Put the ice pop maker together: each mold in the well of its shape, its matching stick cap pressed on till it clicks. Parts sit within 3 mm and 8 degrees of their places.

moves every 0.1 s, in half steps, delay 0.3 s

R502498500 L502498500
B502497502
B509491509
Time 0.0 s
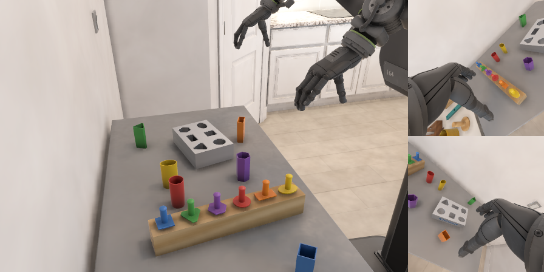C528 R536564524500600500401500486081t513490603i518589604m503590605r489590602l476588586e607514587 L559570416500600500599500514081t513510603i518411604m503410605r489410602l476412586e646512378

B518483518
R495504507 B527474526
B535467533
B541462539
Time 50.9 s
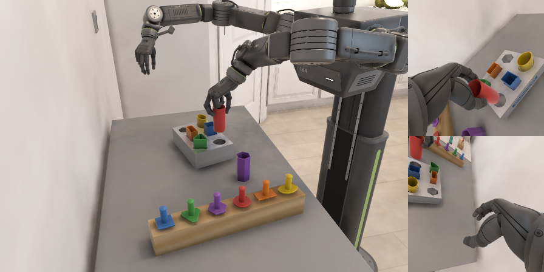C528 R443593562500600500470500405048t513509605i520570606m505570605r492534555l482533550e517551611 L507609495500600500598500518034t513486604i520439605m505439605r491465547l482465543e558542432

L504584500
L504582500t500488498i500506499m500507498r500499500
L504568500t500496500i500502500m500502500
L504550498t500501500i500499500m500499500r500501500
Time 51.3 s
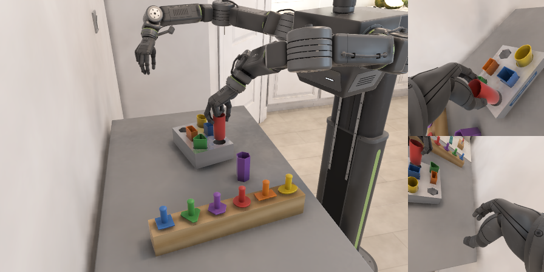C528 R443593562500600500470500405048t513509605i520570606m505570605r492534555l482533550e517551611 L507618495500600499598500518034t513486604i520439605m505439605r491465547l482465543e556548433

L504528500t500501500i499499500m500499500r500501500
Lt500501500i500498500m500498500
Lt500502500i500498500m500498500
Lt500505500i500494500m500493500r500500501l500501501
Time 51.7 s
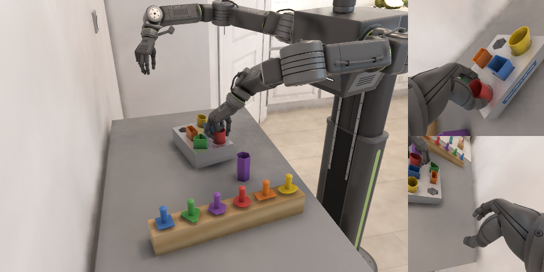C528 R443593562500600500470500405048t513509605i520570606m505570605r492534555l482533550e518551611 L507631495500600499598500518036t512487605i520438605m505438605r491465547l482465543e554555434

Lt500504500i500494500l500500502
Lt500502500i500495500r500501505l500501503
L502494498r500501503
L502476498r500500502l501502504
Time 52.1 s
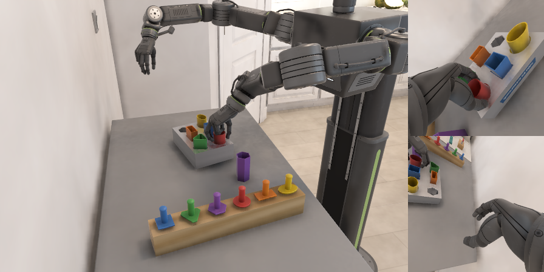C528 R443593562500600500470500405048t513509605i520570606m505570605r492534555l482533550e518551611 L507633495500600499598500518042t512490605i520435605m505434605r492465547l482465543e554557435

L504456498t500501500i500498500m500498500r500499503
L505434493l500501503e509452491
L512424483500502500500i500499500m500499500r500500503
L527436453500504500500l500500501
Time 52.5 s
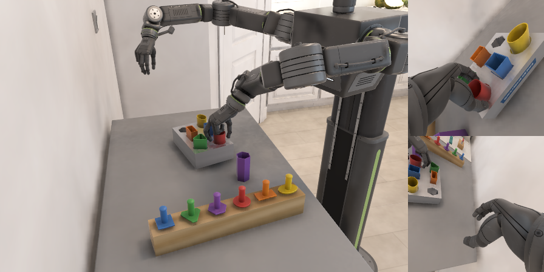C528 R443593562500600500470500405048t513509605i520570606m505570605r492534555l482533550e517551611 L507632495500600499598500518049t512492605i520430605m505430605r492466551l482466547e554556434

L545458423502506500500
L554486400502508500500r500500501e573482406
L559506392502508500500e581494407
L559522392500508500500e584504415
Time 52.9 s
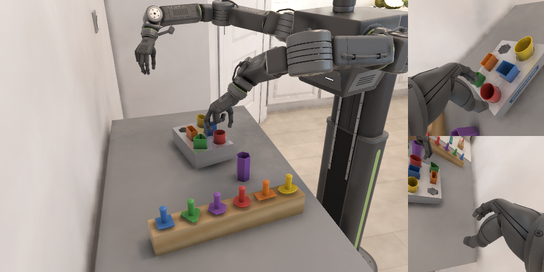C528 R443593562500600500470500405048t513509605i520570606m505570605r492534555l482533550e518550611 L509620492500600499599500517051t512493605i520429605m505429605r492466555l482467550e557548430

L556532402500508500500
L546536421
L535534444500504498500
L519522470
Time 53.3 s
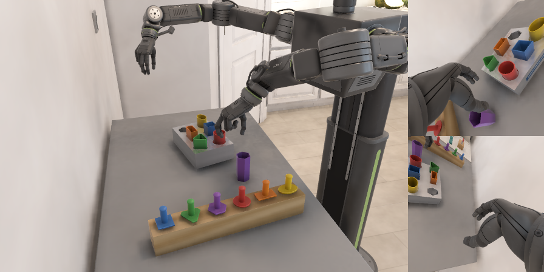C528 R443593562500600500470500405048t513509605i520570606m505570605r492534555l482533550e517551611 L517620474500600500599500512051t512493605i520429605m505429605r492466555l482467550e571546413

L509510487
hold
hold
hold
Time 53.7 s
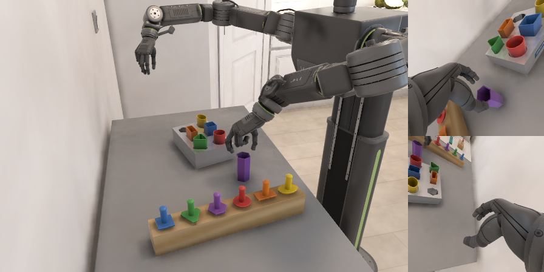C528 R443593562500600500470500405048t513509605i520570606m505570605r492534555l482533550e517551611 L524625463500600500600500510051t512493605i520429605m505429605r492466555l482467550e581549404

hold
hold
L502516500
L502534500t500498500i500502500m500503500
L504548500t500496500i500505500m500505500e490530501
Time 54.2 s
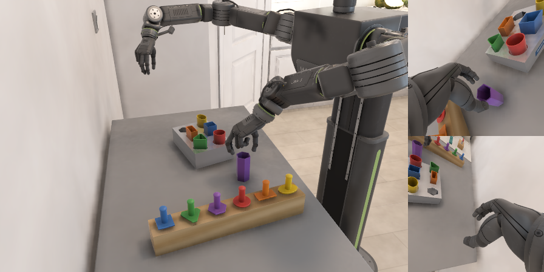C528 R443593562500600500470500405048t513509605i520570606m505570605r492534555l482533550e517551611 L524626462500600500600500510051t512493605i520429605m505429605r492466555l482467550e581550404

L504548498t500496500m500505500e490530503
L504534498t500496500i500505500m500505500
Lt500496500i500505500m500505500
L502504500t500496500i500505500m500505500
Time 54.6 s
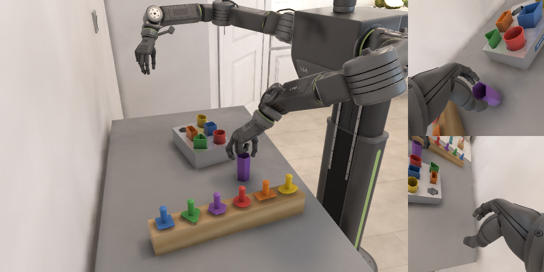C528 R443593562500600500470500405048t513509605i520570606m505570605r492534555l482533550e517551611 L524632462500600500600500510045t512490605i520432605m505432605r492466556l482467550e580553404

Lt500496500i500505500m500505500
Lt500501500i500506500m500503500
L502494500t500497500i500501500m500501500
L502478500t501490499i499503499m500503499r500500499l500500499
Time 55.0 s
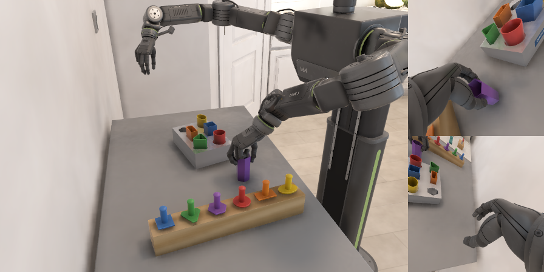C528 R443593562500600500470500405048t513509605i520570606m505570605r492534555l482533550e517551611 L524635462500600500600500509036t512486605i520438606m505438605r492466556l482467550e579556405

L500454502500502502500t501483497i499505499m500505498r500500497l501500498
L489426515500510500500t501483496i499507498m500507497
L479406530500518500500t501483496i499509498m500509497r500500498l501499498e494428517
L461400550500526500500t501484497r500500498l501500498e479422530
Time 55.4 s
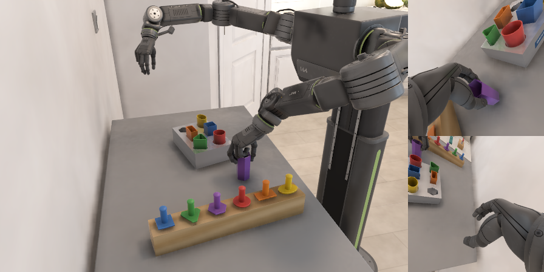C528 R443593562500600500470500405048t513509605i520570606m505570605r492534555l482533550e517551611 L524633462500600500600500510034t513486605i520439605m505439605r492466555l482467549e579555405

L446408566500530500500r500500498l500500498e464430544
L434424579500532500500r500500498l500500498e451446555
L428438586502534500500e444460564
L425452590502534502500m499508498r500500498l500500498e439472572
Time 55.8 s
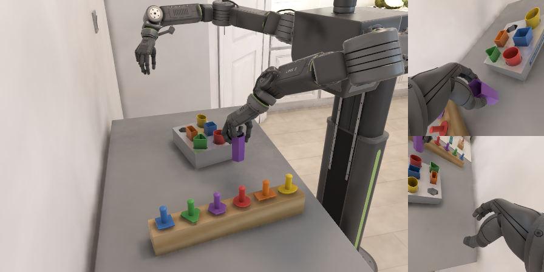C528 R443593562500600500470500405048t513509605i520570606m505570605r492534555l482533550e518551611 L519618468500600500600500498033t512485604i520439605m506439605r492466552l483467547e579544407

L421462594502534502500e437486575
L419472597500534502500
L419480597500534502500r500499498l500499499
L417488597500534502500
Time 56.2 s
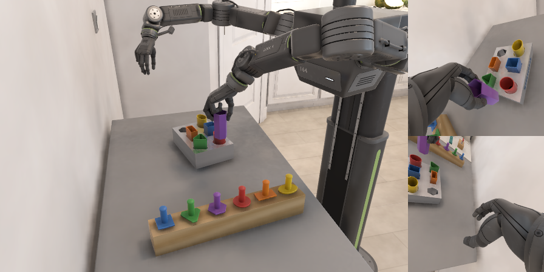C528 R443593562500600500470500405048t513509605i520570606m505570605r492534555l482533550e517551611 L506607484501600500598499478033t512485605i520439605m505439605r492466550l482467544e570536418

L417496597502534502500
L419506597502532502500e441574588
L423516592502528502500e446602588
L439526574500520502500r499499499l500499500e460602578
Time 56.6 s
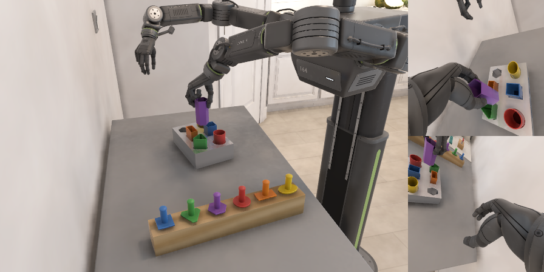C528 R443593562500600500470500405048t513509605i520570606m505570605r492534555l482533550e518550611 L491604501501600499591499458033t512485605i520439605m505439605r492465548l482466543e559537433

L457532551500512502500e474586563
L479526526
hold
hold
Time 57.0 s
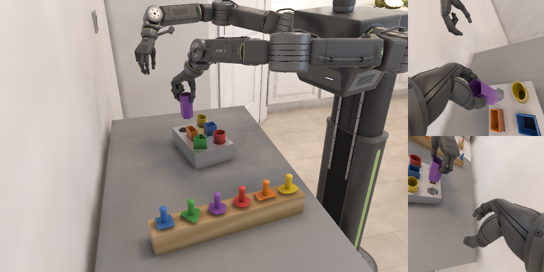C528 R443593562500600500470500405048t513509605i520570606m505570605r492534555l482533550e518550611 L478607517501600500583499444033t512485605i520439605m505439605r491465547l482465543e549551448

hold
hold
hold
hold
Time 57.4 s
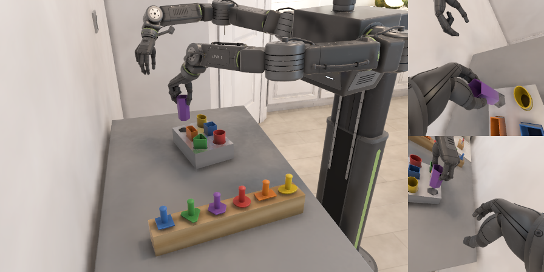C528 R443593562500600500470500405048t513509605i520570606m505570605r492534555l482533550e518550611 L476609519500600500582500443033t512485605i520439605m505439605r491464547l482465543e548557452

hold
hold
L504498498
hold
L504498498
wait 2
L502516498e499520506
L502536498e497544508
L502560498500502500500e501570508
L502574498e501572512
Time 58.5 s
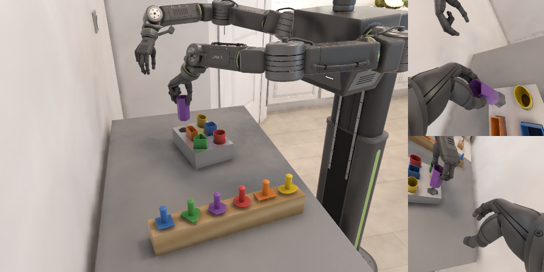C528 R443593562500600500470500405048t513509605i520570606m505570605r492534555l482533550e518550611 L476609519500600500582500443033t512485605i520439605m505439605r491464547l482465543e548558452

L504584498e505572514
L504582500t500487498i500506499m500506499e508572517
L504568500t500496500i500502500m500502500
L504550500500500500500t500501500i500499500m500499500
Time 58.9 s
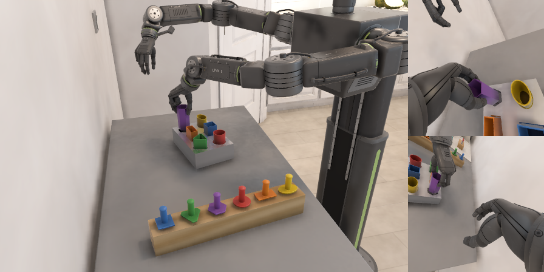C528 R443593562500600500470500405048t513509605i520570606m505570605r492534555l482533550e518551611 L476620519501600500582499442033t512485605i520439605m505439605r491464547l482465543e548567453

L504528500t500501500i500499500
Lt500501500i500498500m500498500
Lt500502500i500498500m500498500
Lt500505500i500494500m500494500r500501501l500500501
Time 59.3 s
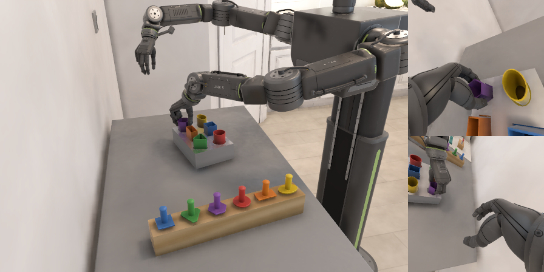C528 R443593562500600500470500405048t513509605i520570606m505570605r492534555l482533550e518551611 L476632519501600500582499442036t512487605i520438606m505438606r491464547l482465543e550577455

Lt500503500r501502503l500500502
Lr500501505l501502504
L504492500l500501503
L504472500r500500502l501502503
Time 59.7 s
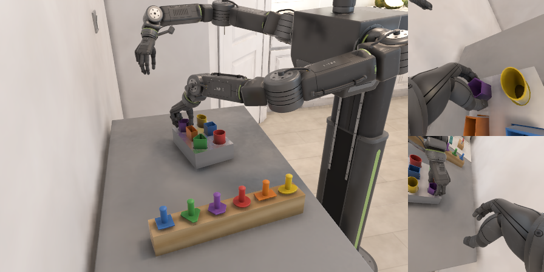C528 R443593562500600500470500405048t513509605i520570606m505570605r492534555l482533550e518551611 L476633519501600500582499442044t512490605i520434606m505434606r491465548l481465543e550578455

L504448496t501496500i500503500m500504500r500500504l501501504
L505426485t501495500i500505500m500505500
L507414465t500495500i500505500m500506500l500500502
L513422430500498500500t500495500i500505500m500505500
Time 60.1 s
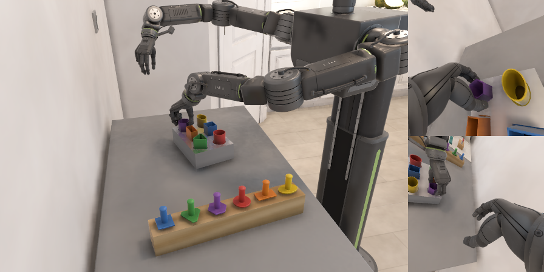C528 R443593562500600500470500405048t513509605i520570606m505570605r492534555l482533550e518551611 L476630519501600500582499442046t512491605i520432605m505432606r492466552l482467548e550577455

L516438398500496500500t500495500i500504500e524468415
L518456376500494500500t500497499m500502499e533476406
L519470365500494500500t500492498i500505499m500505498r500500498l500500498e539484408
L520478361500494500500t500499500i500501500m501500500r500501500l500500499
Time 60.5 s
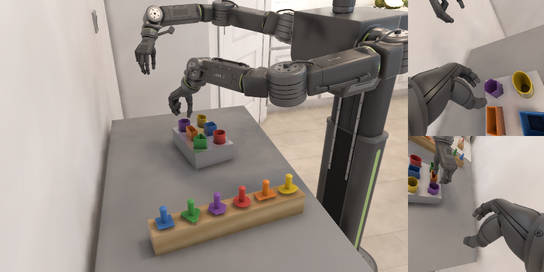C528 R443593562500600500470500405048t513509605i520570606m505570605r492534555l482533550e518551611 L477617512500600500582500443033t513484605i520438606m505439606r491466555l482467550e550571448

L520484361500494500500i500499500m500499501r500500501
L520488361500494498500r500500501l500500501
L520494363500494498500
L520496363500494500500e552500438
